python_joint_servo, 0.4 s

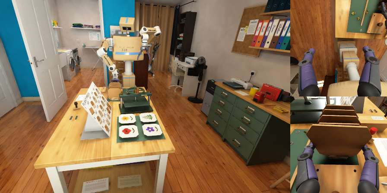R joints 76 16 -142 85 -5 -66 -121, 538 -228 891, 86 -10 -50, -12 -99 -1, 126, tips 0 -71 147, 0 71 147. L joints 124 10 -104 90 -83 33 -102, 389 128 1183, 0 0 -100, 0 -100 0, 126, tips 0 75 146, 0 -74 147. Torso joints 617. Base. Camera 2026 -308 1464, -87 25 -41, 26 97 5
right.servo_j([1.332, 0.272, -2.484, 1.476, -0.093, -1.151, -2.117])
right.gripper.move(0.126)
right.move_thumb(0.000, -0.071, 0.147)
right.move_index(0.000, 0.071, 0.147)
left.servo_j([2.158, 0.176, -1.817, 1.569, -1.442, 0.572, -1.783])
left.gripper.move(0.126)
left.move_thumb(0.000, 0.075, 0.146)
left.move_index(0.000, -0.074, 0.147)
torso.move(0.617)
base.move(0.000, 0.000, 0.000)

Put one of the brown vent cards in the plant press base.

right.servo_j([1.376, 0.528, -2.297, 1.721, -0.049, -1.123, -1.985])
right.gripper.move(0.111)
right.move_thumb(0.000, -0.060, 0.150)
right.move_index(0.000, 0.053, 0.151)
left.servo_j([2.162, 0.175, -1.816, 1.567, -1.444, 0.575, -1.785])
torso.move(0.616)
